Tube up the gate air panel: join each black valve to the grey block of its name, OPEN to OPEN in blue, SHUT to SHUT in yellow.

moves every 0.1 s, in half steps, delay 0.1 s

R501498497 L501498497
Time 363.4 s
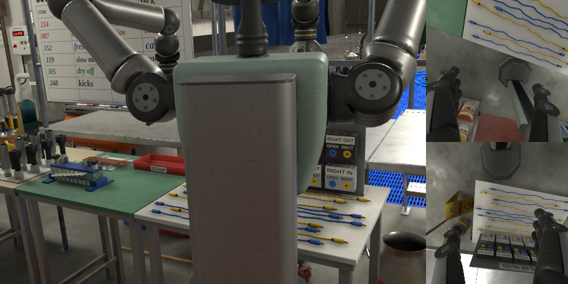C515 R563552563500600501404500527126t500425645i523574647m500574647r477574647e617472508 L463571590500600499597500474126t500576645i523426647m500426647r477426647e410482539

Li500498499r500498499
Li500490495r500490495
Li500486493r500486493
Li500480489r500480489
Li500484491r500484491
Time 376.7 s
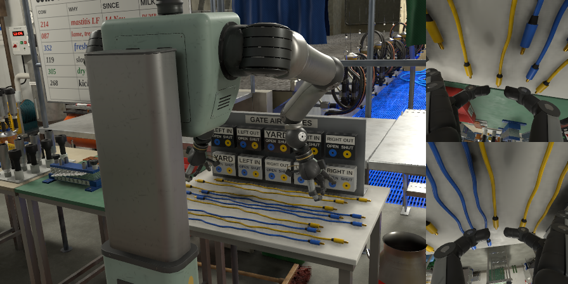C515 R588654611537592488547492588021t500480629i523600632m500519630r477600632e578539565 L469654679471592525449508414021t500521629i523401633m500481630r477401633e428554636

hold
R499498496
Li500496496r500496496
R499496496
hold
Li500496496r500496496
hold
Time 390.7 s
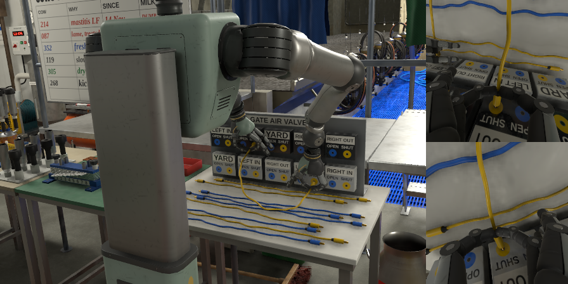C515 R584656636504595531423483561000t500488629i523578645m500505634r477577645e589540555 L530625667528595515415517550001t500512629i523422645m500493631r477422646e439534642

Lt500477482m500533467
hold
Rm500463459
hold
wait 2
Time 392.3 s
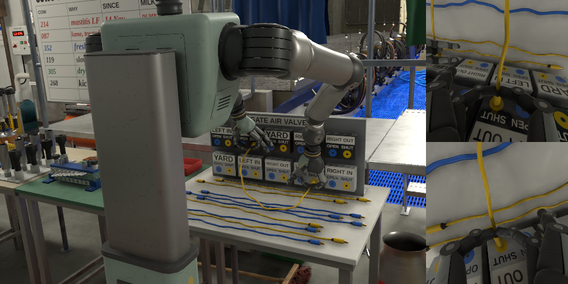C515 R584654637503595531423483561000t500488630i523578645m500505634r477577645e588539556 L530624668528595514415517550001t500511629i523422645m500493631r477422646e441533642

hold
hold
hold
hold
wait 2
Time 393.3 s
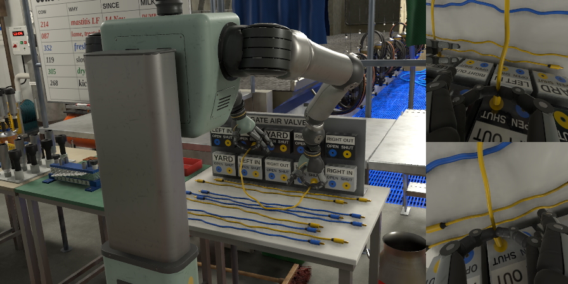C515 R584654637503595531423483561000t500488630i523578645m500505634r477577645e588539556 L530624668528595514415517550001t500511629i523422645m500493631r477422646e441533642

R515486527 L513488527
R518486530 L516488531
R519486534 L516490531
R519486534 L515488529
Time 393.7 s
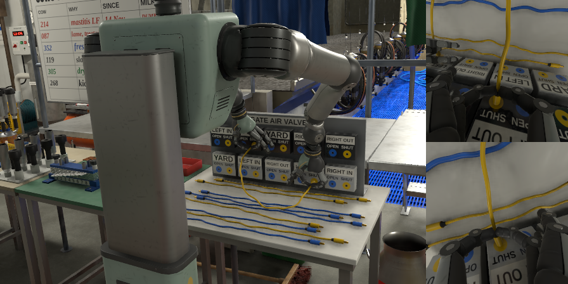C515 R584654638503595530422483560000t500488630i523578645m500505634r477577645e587539557 L531624669527595514415517551001t500511628i523422645m500493631r477422646e443533641

L516488531
R518488530
hold
hold
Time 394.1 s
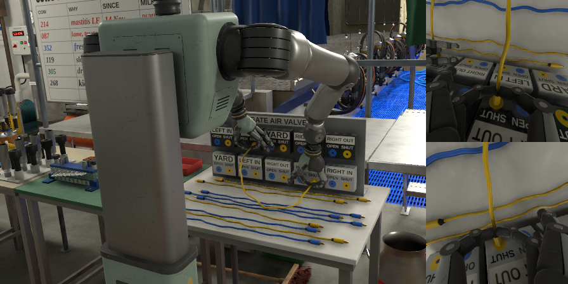C515 R584653638502595531420483558000t500488630i523578645m500505634r477576646e586539558 L531624669527595514415517550001t500511628i523422645m500493631r477422646e443533641

hold
hold
hold
hold
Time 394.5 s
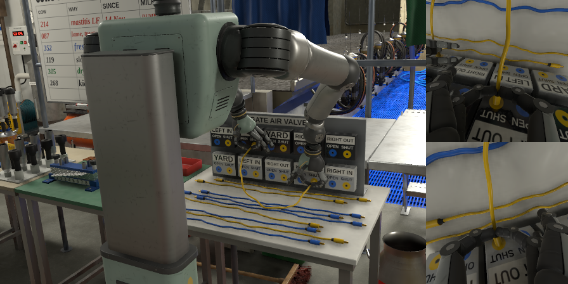C515 R584653638502595531420483558000t500488630i523578645m500505634r477575646e586539558 L531624669527595514415517550001t500511628i523422645m500493631r477422646e443533641

hold
R520488531
R521488533
R524488534
R525490534
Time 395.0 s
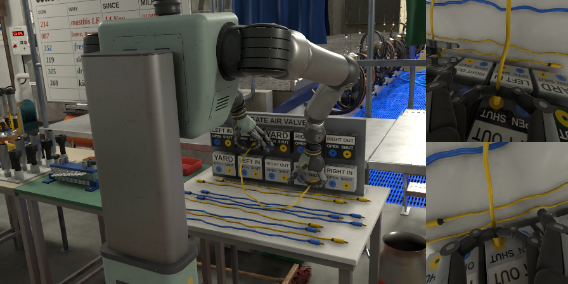C515 R584653638502595530420483558000t500488630i523578645m500505634r477575646e586540558 L531624669527595514415517550001t500511628i523422645m500493631r477422646e444533641

hold
R525488534
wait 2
R515492520 L508492518
R505494509e508490493 L502494506
R497496499e510490493 L497496497
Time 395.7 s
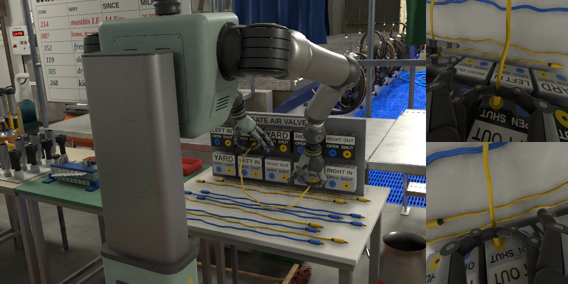C515 R584653638503595531420483558000t500488630i523578645m500505634r477575646e587539557 L531624669528595515415517550001t500511628i523422645m500493631r477422646e442533642

R493496492e508496493 L494498489
R493496492e505500494 L494498489
Re498502501 Lt500478483i500501501m500533469
Rt500525479
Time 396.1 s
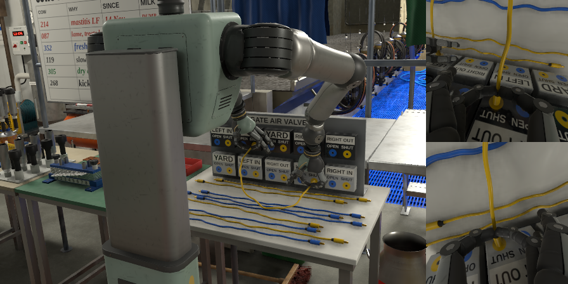C515 R584654638503595532421482559000t500488630i523578645m500504634r477576646e589538556 L531624669528595515415517550000t500511629i523422645m500493631r477422646e440533642

Lt500477482m500534467
Rt500525480m500464461r500502499 Lt500478482i500499500r500500499
R496494493t500518486i500506497m500473472r500507497 L494496489t500484488i500493497m500526478r500493496
R493494492t500504496i500517491m500494489r500513494 Lt500498497i500486492m500507493r500486492
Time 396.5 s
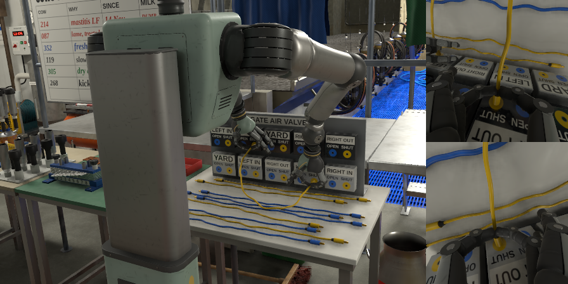C515 R584654638504595532422483560000t500488630i523578645m500504634r477576646e589537556 L531624669529595515415518550000t500511629i523421645m500493631r477422645e439533642

R493494492t500493499i500518489m500512496r500518490 L492494488t500508501i500477485m500491499r500481489
R493494490t500491500i500516490m500515497r500524484 L491494486t500510501m500488499r500484489
R492490488t500489500m500515499r500521485 L491492486t500510501m500486500r500488491
R497488490t500494500i500506495m500508501r500512490 L493490492t500505500i500495496m500492501r500492493
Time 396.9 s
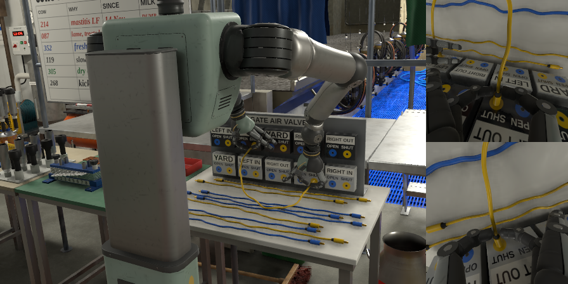C515 R582653636504595532422482561018t500482629i523596635m500517630r477599632e590537555 L529623667529595515415518550018t500519629i523399631m500483630r477402633e438533642

R496486489t500498500m500502501r500504497 L491486490m500498501r500495496
R493478479500502500500 L486482481500498500500
R491460459499508498500i500504496m500499500r500502498 L470476459501490502500e475484506
R487446441499516498500r500501499 L456472434501484502500
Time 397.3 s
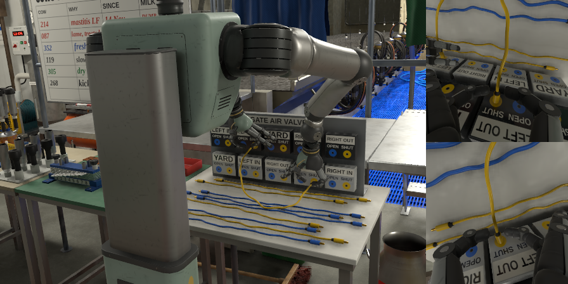C515 R581648632505595532424483563022t500479629i523598633m500519631r477603629e595533551 L526620663528595516414517548022t500521629i523398629m500481631r477397629e434531643

R488438430499522498500 L446476416501476502500
R494440428497526499500i500502498e530464463 L447484414501470502500
R502452434497530497500e521472472 L451492432501468502500
R508466445497532497500i500502498e514480479 L456494453499466504500e505488503
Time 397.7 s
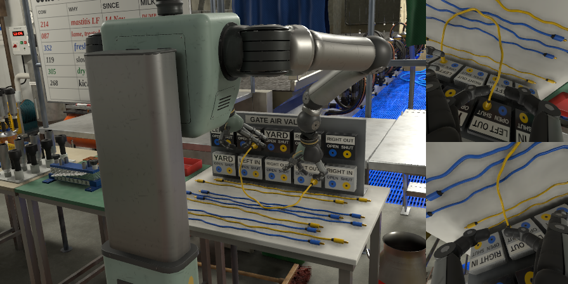C515 R580635617513595530437484576022t500479629i523596635m500519631r477603629e602525541 L515616646523595523406516529022t500521629i523398630m500481631r477397629e428531644

R513476454497532497500i500503497 L457496472499464504500e514470504
R518484458497532497500 L464496486501464504500e518466505
R521488460497532497500i500505496 L465498494501462504500e521472502
R522492464497532497500 L467498502499464504500e520468502
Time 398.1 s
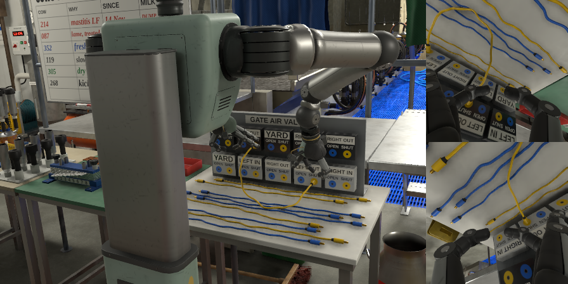C515 R584632607521595524458487590022t500479629i523595635m500519631r477603629e604523538 L506615643513595529401513502022t500521629i523398630m500481631r477397629e431525644

R522498470497532497500i500504496 L468500510499464504500e521470500
R523500472497532497500i500504496 L469500516501464504500e521470500
R525500473497532497500i500504496e499500504 L473500519501464504500e520470498
R527504473497534497500i500507494e499510503 L473500521501464504500e520472498
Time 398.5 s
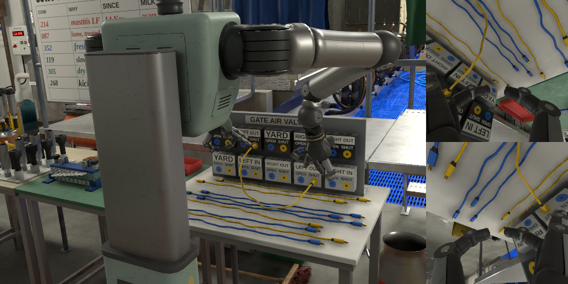C515 R590632601528595516481489597022t500479629i523597634m500519631r477603629e605523537 L499615647502595532404510475022t500521629i523398630m500481631r477397629e435518644

R526506475497532497500e495512506 L473502521501464504500e522476495
R526506475499532496500i500504496 L474506523501464504500e520478496
R528506474499532496500 L474510523501464504500e518492496
R527508479497532497500 L474516523501466504500
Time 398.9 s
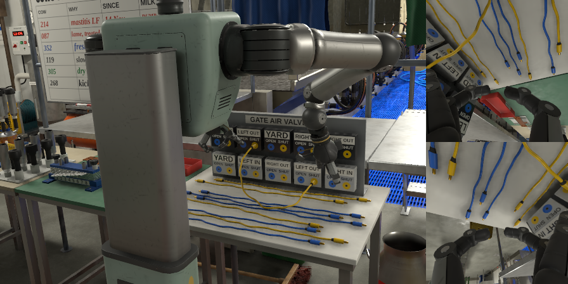C515 R596633595533594508505490599022t500479629i523602629m500519631r477603629e604525537 L494617652491594532414509450022t500521629i523398630m500481631r477397629e439513644

R527512479497532497500 L474524523501464504500
R526512483497532497500 L476530524503464503500
R527518485497532497500 L478550522503464503500
R528524489499532496500 L481564521503466501500
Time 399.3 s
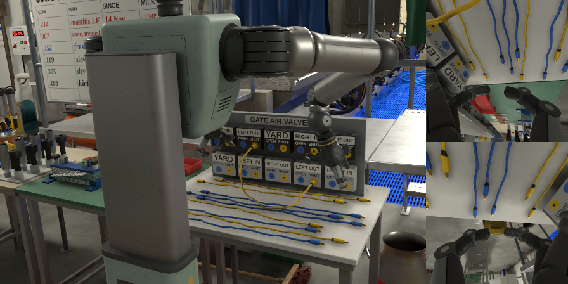C515 R603637591536593497529492595022t500479629i523603629m500519631r477603629e603529539 L489624657480593530431508428022t500521629i523398630m500481631r477397629e441520643

R525532494499528496500 L485582518501468502500e528558489
R520540498497524497500 L488592514501472504500e539562483
R516550499499520498500 L488592510503478501500e538562482
R510556499500514500500 L492586507502486499500
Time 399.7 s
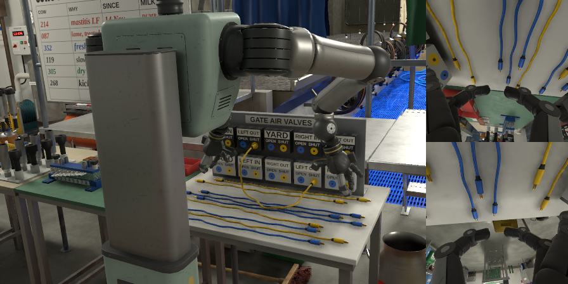C515 R608646591536593489547492588022t500479629i523603629m500519631r477603629e600535543 L486644661472592525447507415022t500521629i523398630m500481631r477397629e448532640

R504550499500506500500 L497566503502492499500
R499540498 L497546499
R499522498 L497522499
hold
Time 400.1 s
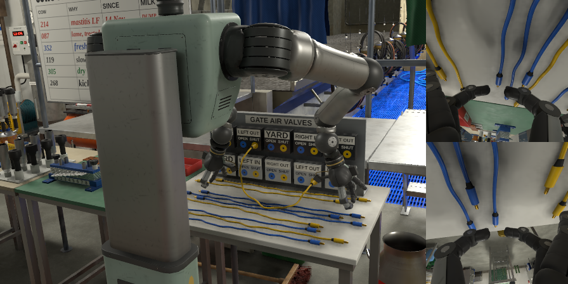C515 R609655590536593487549493587022t500479629i523603629m500519631r477603629e597541545 L485655661471592525451508413022t500521629i523398630m500481631r477397629e451540637

hold
hold
R496510501500504500500 L497512499
R492524502500508500500 L496526499
R492530502500510500500 L494532500500502500500
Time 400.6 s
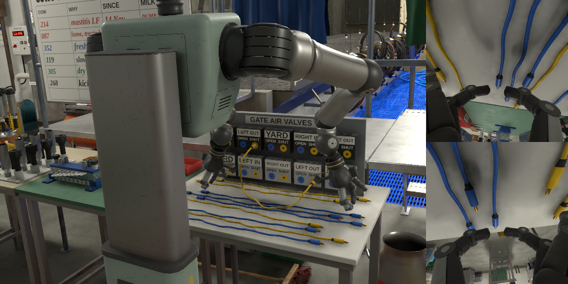C515 R609657591536593487551493586022t500479629i523603629m500519631r477603629e595543546 L485657661471592525450508414022t500521629i523398630m500481631r477397629e451542637

R495530504502508499500e476522522 L496532501
R496528501 L497528499e504532486
R496524499 L497524497e502532487
R499514498 L497514499t500499500
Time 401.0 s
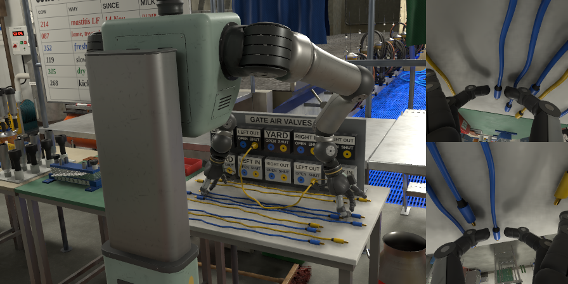C515 R608664591535593486555492583022t500479629i523603629m500519631r477603629e591547548 L485664661471592525450508414022t500521629i523397629m500481631r477397629e452548635

R497504499
hold
L498508501t500500502
hold
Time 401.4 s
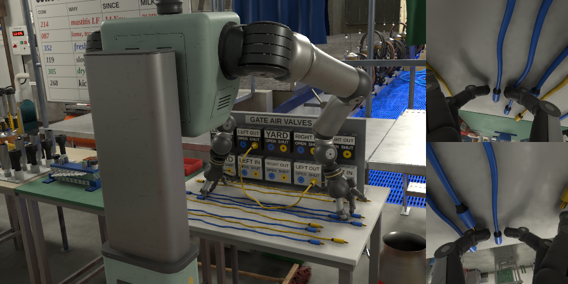C515 R608665591535593486555492583021t500480628i523603629m500519631r477603629e591547549 L485664661471592525450508414021t500520627i523396628m500481631r477397629e452548634

Rt500501501m500498500 Lt500501502m500502500
R500502500t500504501m500495500 Lm500505500
R502504499 Lm500505500
R502504499499500498500m500495500 Lm500505500
Rt500502501m500495500 L498510501m500505500
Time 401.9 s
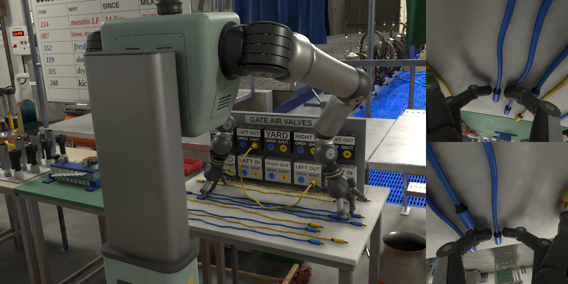C515 R608665591535592486555492583013t500484628i523603629m500514631r477603629e591547549 L485664661471593525450508414017t500520628i523396628m500486631r477397629e452548634

Rt500502501m500495500 Lt500501501m500505500
Rt500502501m500495500 Lm500505500
Rt500503501m500495500 L498512501m500505500
Rt500498501m500499500 Lm500505500
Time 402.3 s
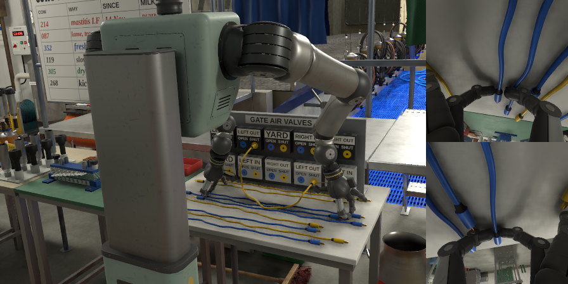C515 R608665591535592486554492583007t500485628i523603629m500510631r477603629e591548549 L485664661472593525450508414011t500521627i523396628m500491631r477397629e452548634

R500504500t500503498i500498502m500493495r500497503 Lm500505500
Rt500507496i500495504m500487491r500494505 Lm500505499
Rt500510495i500494505m500483488r500494505 Lm500505499
Ri500494505m500483489r500494505 Lt500496501m500505497r500501501
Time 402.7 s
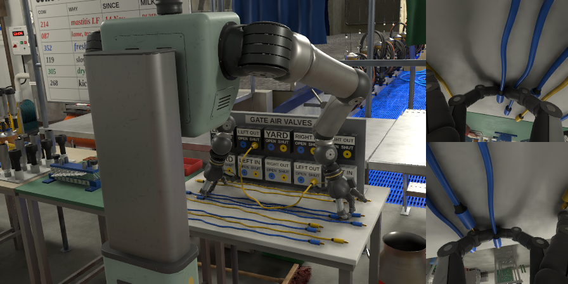C515 R608665591535592486554492583003t500487627i523600631m500507629r477598633e591548549 L485664661472593525450508414007t500521627i523396628m500496631r477397629e452548634

Rt500509496i500494505r500494505 Lt500491499i500504504m500511493r500506505
Rt500513493i500494505m500479485r500494505 Lt500485495i500507506m500518486
Rt500520487i500494505m500471474r500493505 L497512499t500478489i500508507m500528474r500506505
R499504498t500521485i500494505m500469471r500496503 Lt500475485m500531468r500506505
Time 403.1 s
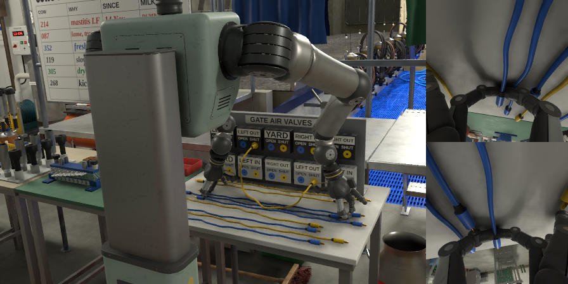C515 R608665591536592486554491583001t500488627i523599633m500506629r477592638e591548549 L485664661472593525450508414002t500518627i523396628m500498629r477403634e452548634

Rt500521485r500497502 L497512499i500507506r500506505
Ri500494505r500498501 Li500508507m500531469r500507505
Rt500521485r500499501 Lt500477486r500506504
Ri500493505m500468471r500498501 Lm500532469
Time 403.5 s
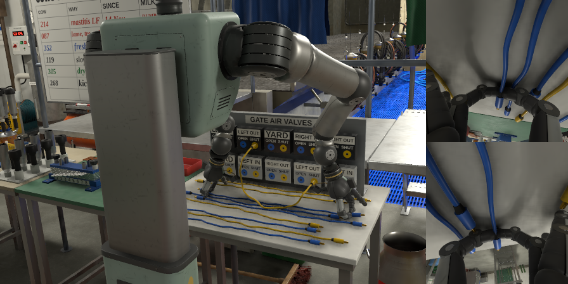C515 R608665591536592487554491583000t500489627i523598633m500507629r477589640e591548549 L485664661472593525450508414001t500516626i523396628m500498629r477410639e451548634

Ri500491506r500497502 Lt500477486r500504502
Ri500492506r500498501 Lt500476485i500508507m500532468r500504502
R498498494i500494505r500498501 L497506499r500504502
R494480489496496501500 L494488494498502501500r500505503
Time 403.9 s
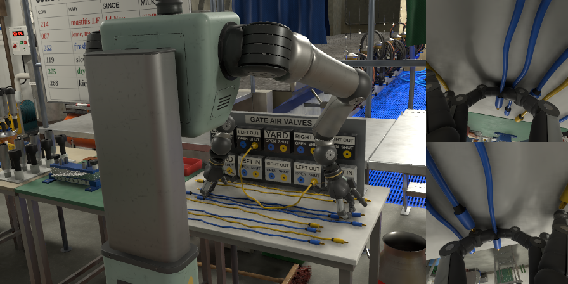C515 R608665591536592487554491583000t500489627i523598634m500507629r477586642e591547548 L485664661472593526450509414001t500516627i523397629m500498630r477415642e451548635

R488458483496492501500t500521484i500493505m500467470r500498501 L489464485498506501500i500509507m500533467r500505502
R475440468499486503500i500494504r500497501 L477440467500514500500i500508507r500504502
R462438453501478502500t500519488i500496503m500471476r500496502 L468424453501522497500t500476484i500507505m500534466
R451444446501470502500t500516490i500498501m500474481r500495502 L461420443498528494500i500507504r500503501e436440529
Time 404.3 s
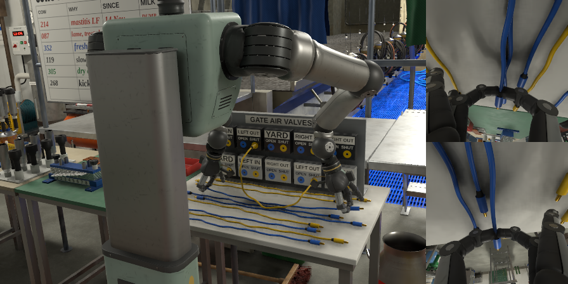C515 R603654586536593490545492589000t500489627i523587642m500506630r477583643e599540541 L481653656476593528441509420001t500515628i523407637m500497631r477420644e441540640

R444452451499466503500t500517489i500501499m500473479r500495502 L461424445498532494500i500507504e436444523
R448462468499464503500t500519486m500470474 L472432459498536494500t500476483i500507504m500534465e442452514
R456468487499464503500t500521484i500499500m500468470r500497501 L487438473498536494500i500507504
R463472501499464503500t500520486i500496502m500470473r500498501e504478501 L497440484499534496500
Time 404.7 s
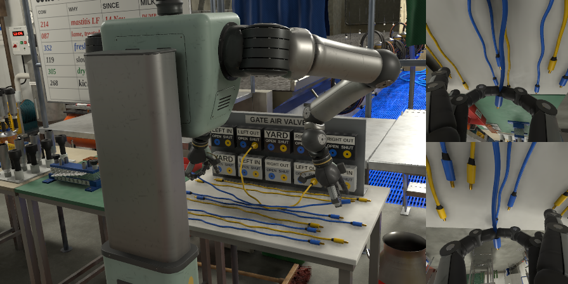C515 R592645579536593500519493598000t500489628i523587641m500506630r477578645e604534534 L476638647488594532422512438000t500515628i523416642m500497631r477423645e427528644

R466472513499464503500t500517489i500493504m500473479r500495502e504476505 L506440492499534496500
R469474520501464504500t500514492i500493504m500477484r500494502e501480504 L511438496498536494500i500503501
R470476524501464504500t500511494m500481488r500497501 L513442500500536494500
R471476528501464502500i500499500m500481487r500501500 L516446503500536494500
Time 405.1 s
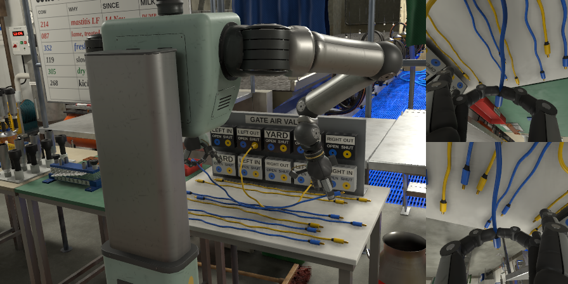C515 R585640583533594509492493599001t500488629i523580645m500507631r477573647e605529535 L478625646501594533409514461000t500515628i523420644m500497631r477423645e418520644

R469478535501462502500 L521450506500536494500i500502501
R470482539499464504500t500512492r500503499 L524456509500534494500
R472482543499464504500i500499500 L528460510500536494500
R470484545501464504500 L530468509498536494500
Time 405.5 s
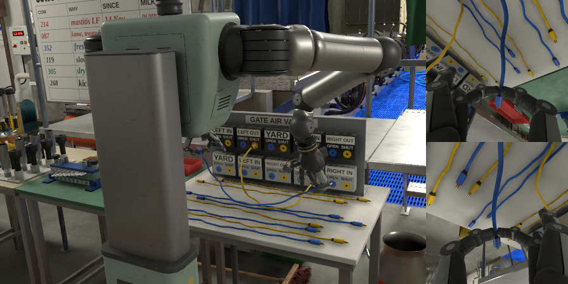C515 R579636592527595517465493593001t500488629i523580644m500507631r477576646e604527537 L484616648514594530403518487000t500515628i523422645m500497631r477423645e410515643

R469486548503462503500e488488523 L535474510498534494500e481486500
R468488550501462502500 L538480513500536494500e491492499
R467490555501464502500 L540488514500536494500e496500499
R466494559501464504500 L545494517499536492500e503502501
